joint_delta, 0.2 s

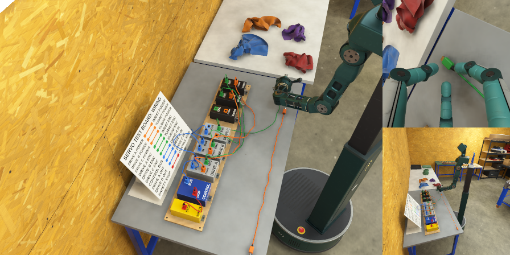R joints -8 1 71 -92 -69 -72, 455 -147 49, 34 -62 -71, -34 62 -71, 32, tips 0 -24 152, 22 12 152, -21 12 153. Torso joints 806. Base. Camera -354 1190 1556, 49 -38 -78, -66 -75 -5

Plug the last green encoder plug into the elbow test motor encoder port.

R520512470485520521501t500501500i500500500m500500500
